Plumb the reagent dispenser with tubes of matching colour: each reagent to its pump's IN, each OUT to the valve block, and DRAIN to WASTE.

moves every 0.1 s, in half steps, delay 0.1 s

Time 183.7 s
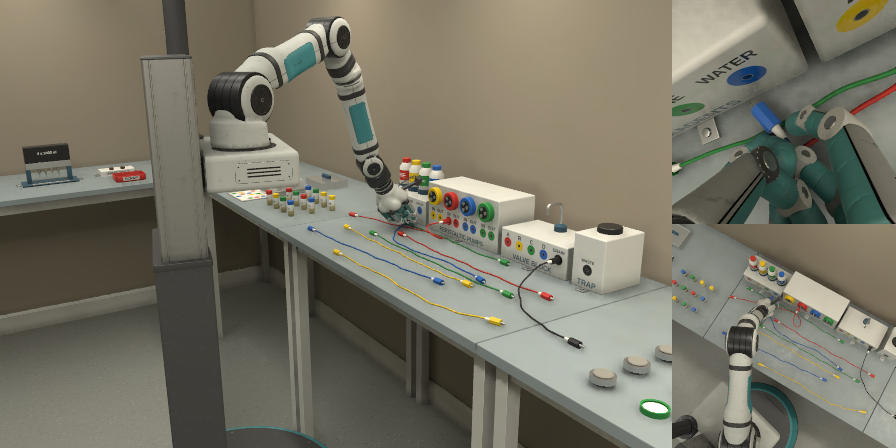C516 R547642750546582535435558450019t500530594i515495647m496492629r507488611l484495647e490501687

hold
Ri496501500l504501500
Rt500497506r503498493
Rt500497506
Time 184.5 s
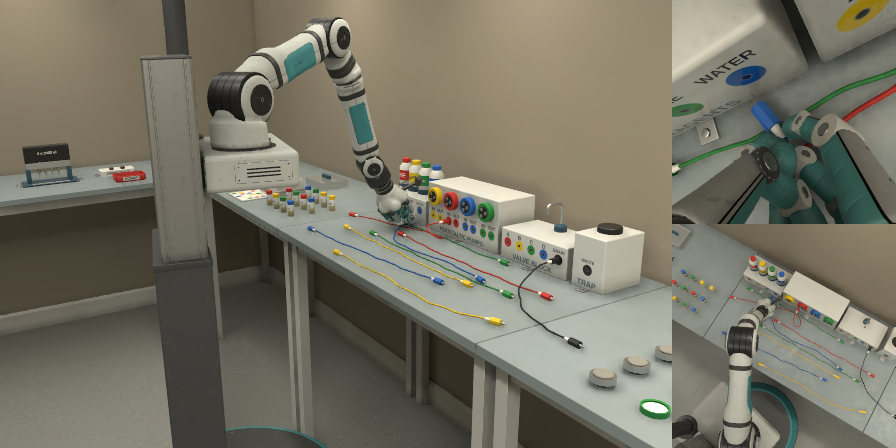C516 R547642750546582535435558450019t500530592i511496648m496492629r507488611l489496648e490501687

Rt500498508i496502499l504501499
Ri495502498l505502498
Ri495502498l506502497
Ri493501497l507502497
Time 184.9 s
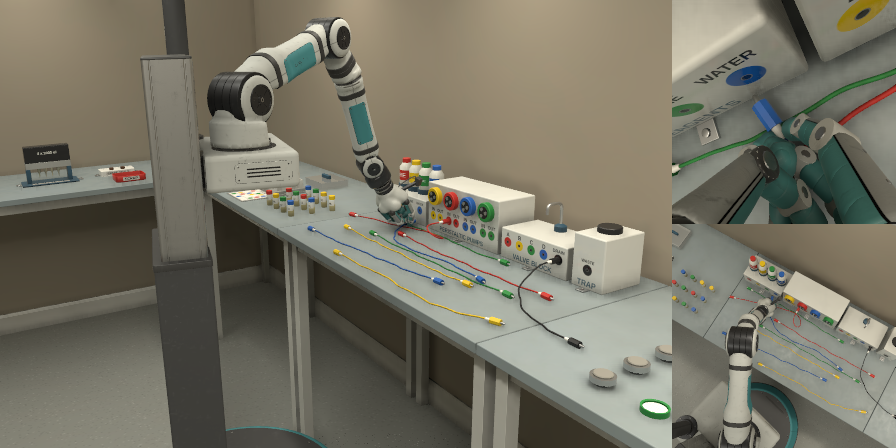C516 R547642750546582535435558450019t500530593i510498648m496492629r507488611l490498648e490501687

Rt500497506i492500496l508502496
R498498497t500497506i492499496l508501496
R494490494
R489482493500502500500
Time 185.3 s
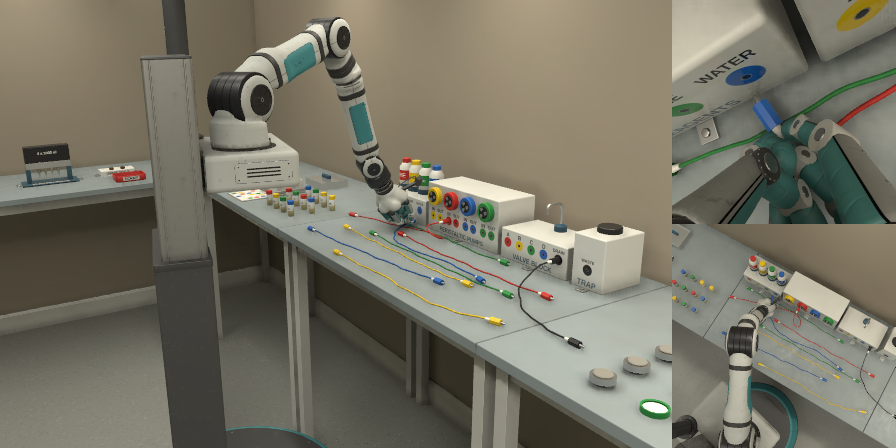C516 R546641749546582535435558450019t500530592i509498648m496492629r507488611l491497648e490500687

R486474492498506501500
R487474489498512501500
R493472492498520501500
R499476494498524504500
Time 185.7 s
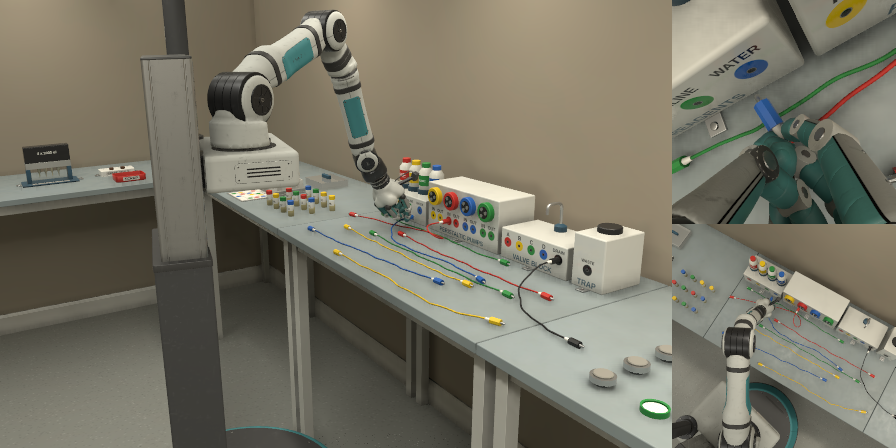C516 R544636748548582530431557455019t500530592i509498648m496492629r507488611l491497648e487495687

R500478496498524504500
R498482497498522504500
R498488497498516504500
R498492497498512501500
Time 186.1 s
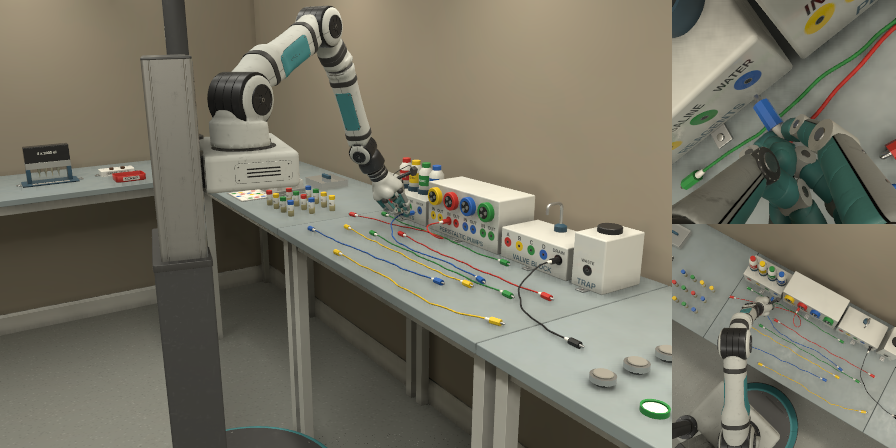C516 R544633748549584521423554466019t500530591i509498648m496492629r507488611l491497648e485493687

hold
R498496497500502500500
hold
hold
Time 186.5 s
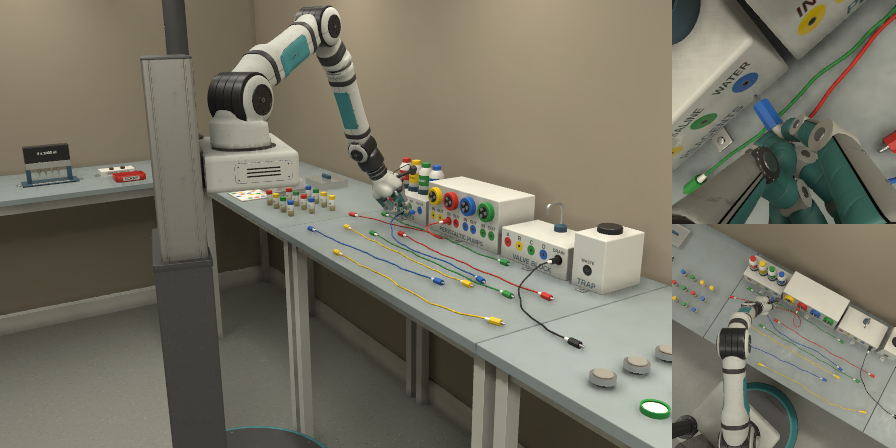C516 R544632747550584520422554467019t500530592i509498648m496492629r507488611l491497648e484493688

R503498501496498493500
R508498505492498486500
R510498506493498488500
R511498503
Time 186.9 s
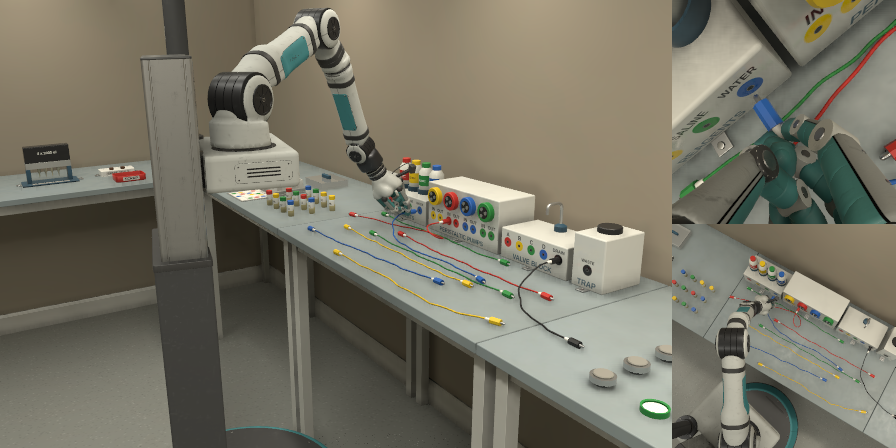C516 R546632748555582517426557464019t500530592i509498648m496492629r507488611l491497648e484495689

R510496501
R507496500502500499500
R508498502507500489500
R511498503512500477500
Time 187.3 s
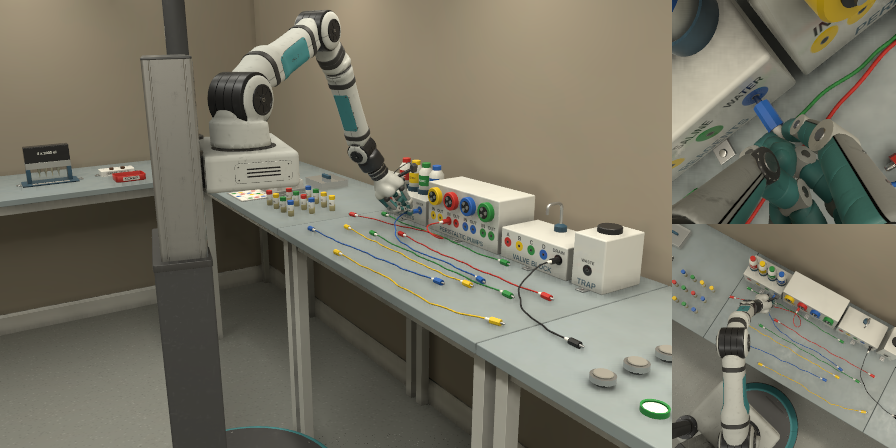C516 R548632749557580518428560465019t500530592i509499647m496492629r507488611l491499647e484496690

R512498505516500472500
R511496507516500472500t500498507i498497499
R509494507512500481500t500498508l504496499
Ri498497499l503493500
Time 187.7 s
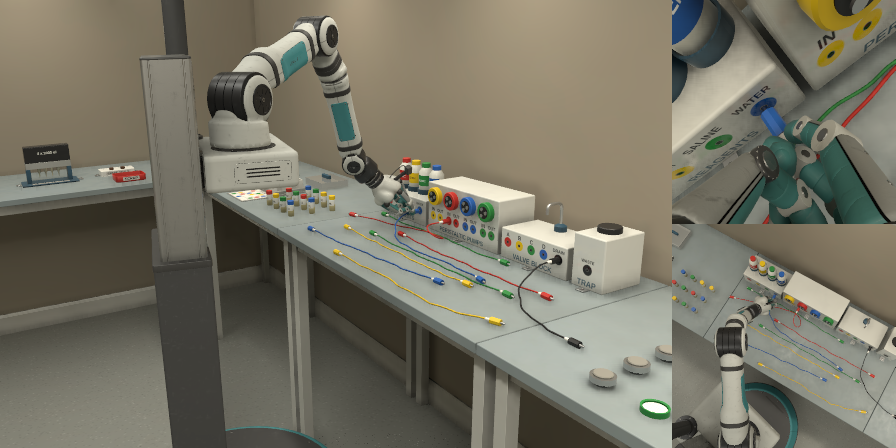C516 R549632750570567525439574471019t500530593i511501647m496492629r507488611l493505645e483500692

Rl501492501
Ri496497499l500492501
R507496503502500496500m491491483r506495482l500492502
R513496506509500483500l499492502
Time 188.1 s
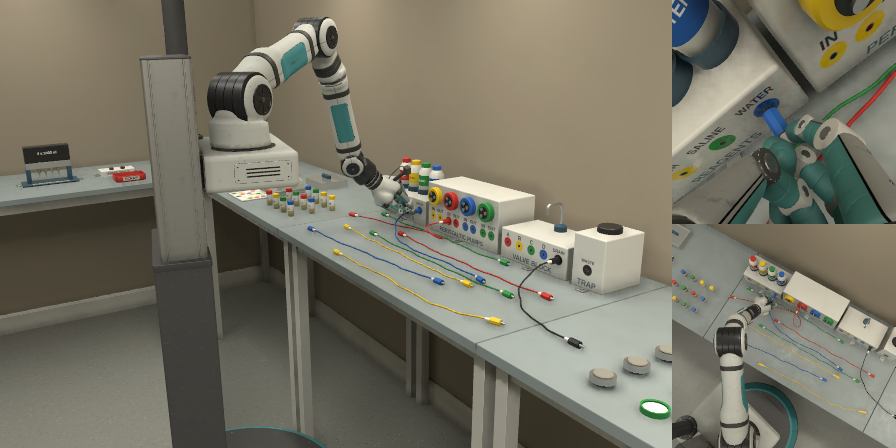C516 R550632750571566525440575471019t500530592i511501647m496492629r507488611l492505645e483500692

R518496510517500469500
R520492514518500468500i497495500m491492483l498490503
R525490518515500475500l497487504
R533486520510500485500l504490501
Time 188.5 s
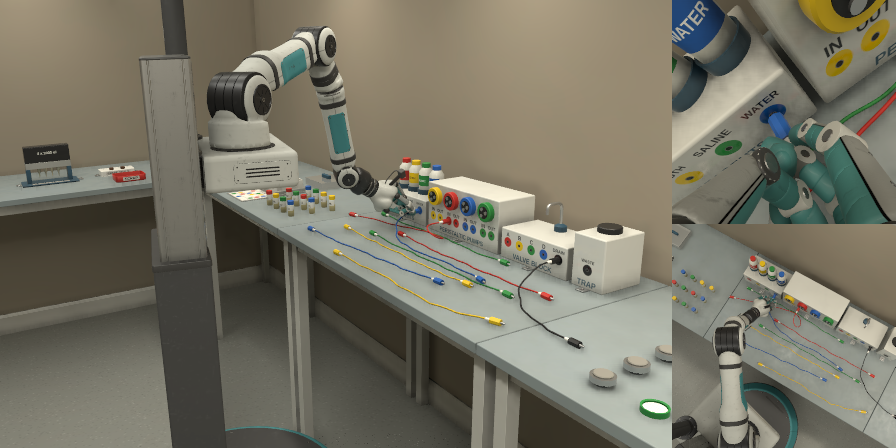C516 R551631751581550531455587479021t500531592i511505646m496490627r507488610l492509644e482507695

R536486518
R535486516
hold
Rm491492483
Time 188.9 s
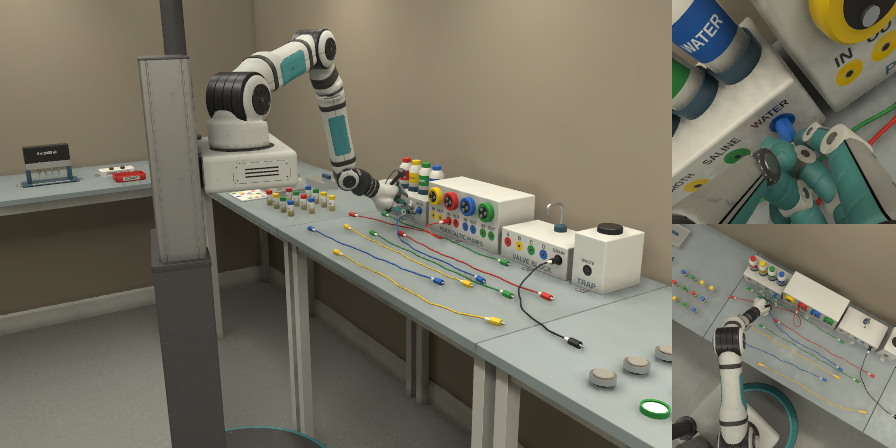C516 R552630752582549531456587479020t500530591i513511645m496490627r507488610l494515642e482507695

hold
R526494512
R517498506504500495500
R506502499503500498500
R495504491494500513500
R490502487486500527500
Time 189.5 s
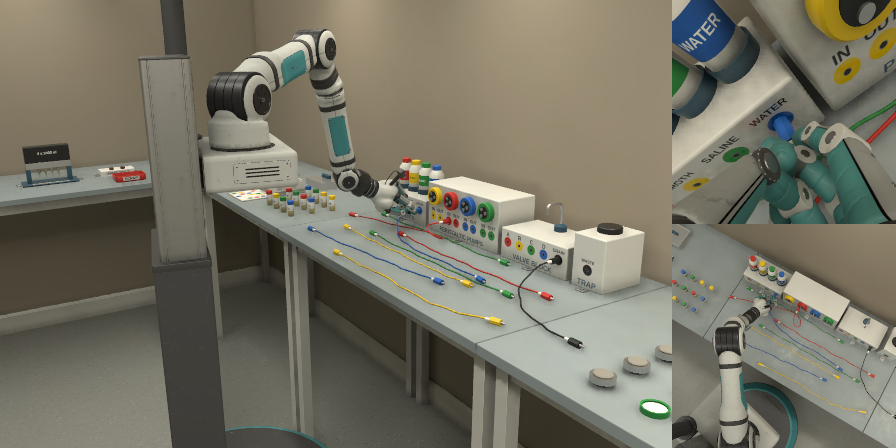C516 R551632751580552530453585478021t500531592i511503647m496490626r507488609l492508645e482506695

R492498491487500522500r505495484
Ri497500499l508497497
Rl509500496
Ri497503498l508501495
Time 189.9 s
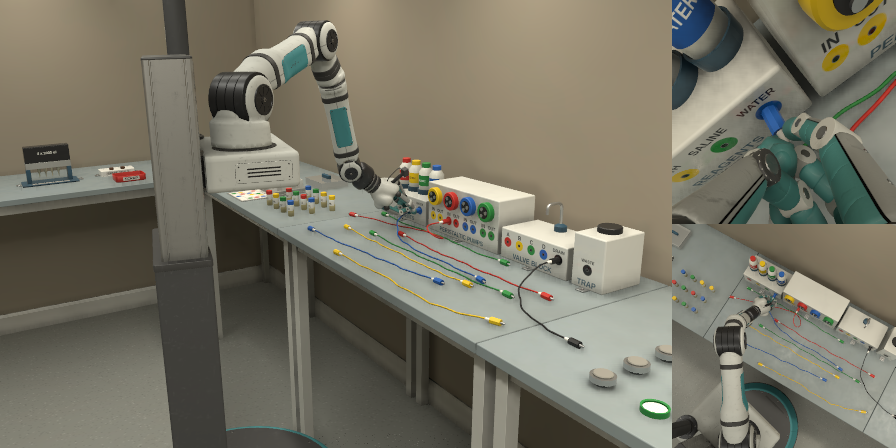C516 R550632750574561527445579473021t500531591i511498648m496490626r507488609l491502647e482502693

Ri503499500l493498500
R498496497501500502500i504498500l489496501
Ri505496500
Ri503498500l492495501
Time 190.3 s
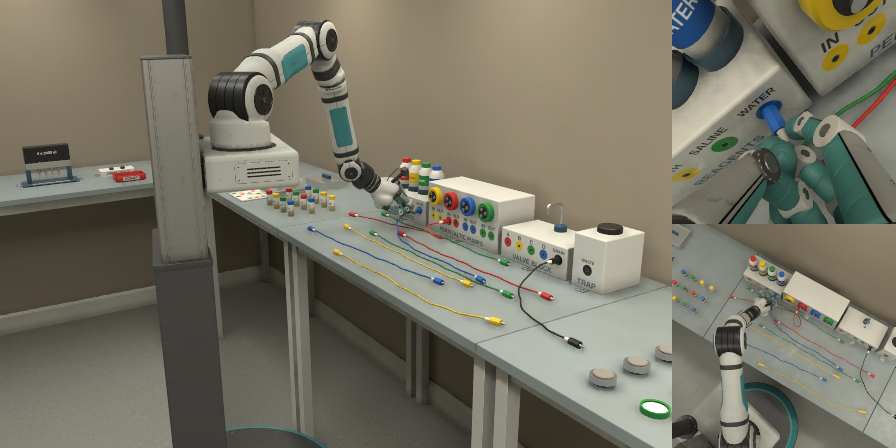C516 R550632750574562527444579474021t500531592i514496648m496490626r507488609l483499647e482502693

Rl499496500
Ri500499499l502497499
Ri500499499
hold
Rl502499500
Rl501499500
hold
